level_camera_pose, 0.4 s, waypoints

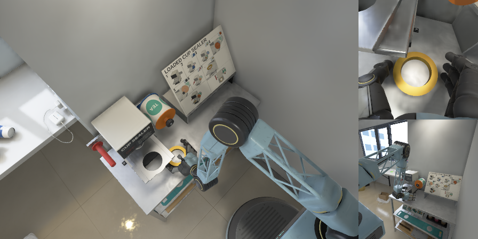R -97 1250 412, -52 58 63, 69 -14 71, 129, tips 0 -77 176, 30 74 178, 0 75 178, -30 75 178. Base. Camera 1281, -6 89 45, 100 7 0
R476813353448558563569486571129t500500500i500500500m500500500r500500500 B500500500

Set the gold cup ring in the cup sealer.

R475812353447558562567485573129t500499500m500501500
